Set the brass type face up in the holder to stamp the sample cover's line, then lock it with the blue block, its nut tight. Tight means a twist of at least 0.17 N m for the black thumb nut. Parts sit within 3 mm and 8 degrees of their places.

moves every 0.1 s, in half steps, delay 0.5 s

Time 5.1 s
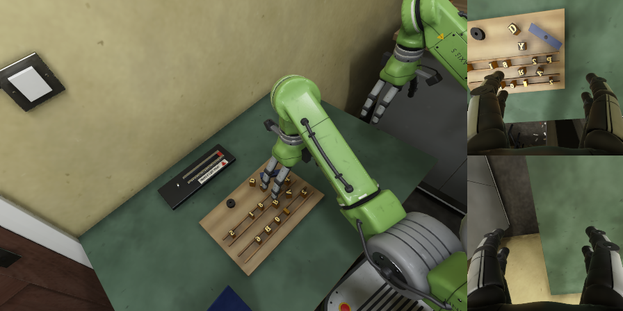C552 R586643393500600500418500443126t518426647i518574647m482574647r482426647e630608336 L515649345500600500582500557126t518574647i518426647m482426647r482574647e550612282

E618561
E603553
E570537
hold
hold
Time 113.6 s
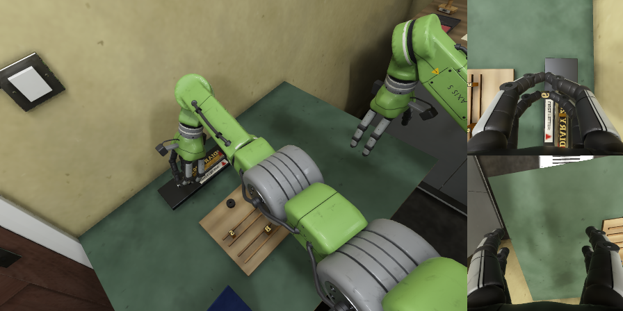C552 R573643368500600500418500443126t518426647i518574647m482574647r482426647e617608312 L442652352466589471435500576000t518505645i518495645m482487646r482514646e504592306

hold
hold
hold
hold
hold
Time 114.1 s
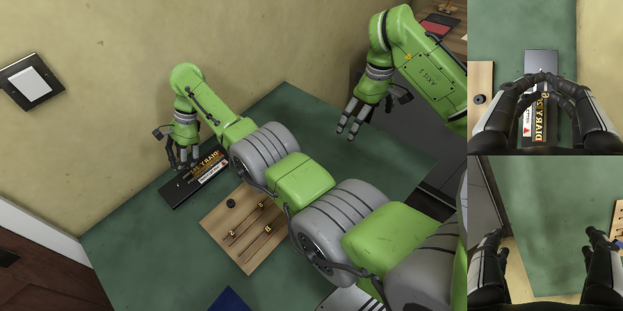C552 R568645382500600499418500443126t518426647i518574647m482574647r482426647e613608321 L437654365466589470435501576000t518505645i518495645m482487646r482514646e501592316

hold
hold
hold
hold
hold
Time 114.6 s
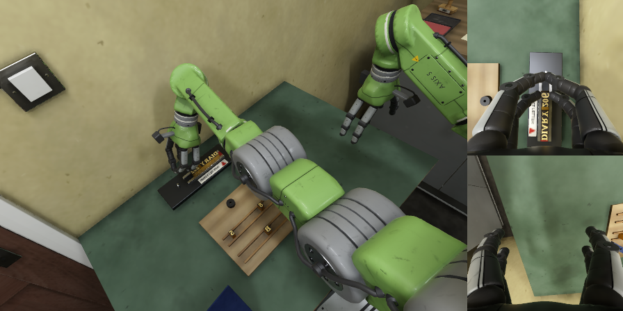C552 R569644379500600500418500443126t518426647i518574647m482574647r482426647e613608322 L438652362466589470435500576000t518505645i518495645m482487646r482514646e501592316

L500504500
L499508496
L499512492
L500514489
L501514491
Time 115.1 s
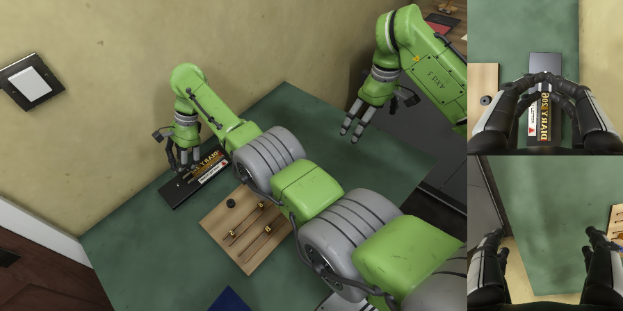C552 R569643378500600500418500443126t518426647i518574647m482574647r482426647e613608321 L438652362466589471435500576000t518505645i518495645m482487646r482514646e501592316

L500510494
hold
hold
hold
hold
